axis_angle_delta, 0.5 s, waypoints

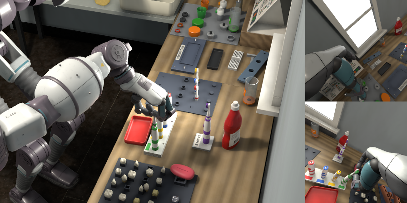R 651 -16 160, 4 2 -100, 99 13 4, 12, tips 24 35 133, 26 81 135, 8 55 90. L 513 652 318, 0 0 -100, -100 0 0, 119, tips 21 13 152, 30 -130 154, 6 -130 154. Camera 1278 -934 1269, -41 60 -68, 83 55 -2

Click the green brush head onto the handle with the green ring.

right position: -1.2 1.8 0.5; rotation: -0.38 0.91 -0.14 3.0; gripper: 1.1; thumb: 0.0 0.1 -0.1; index: 0.0 0.0 0.0; middle: 0.0 0.0 0.2
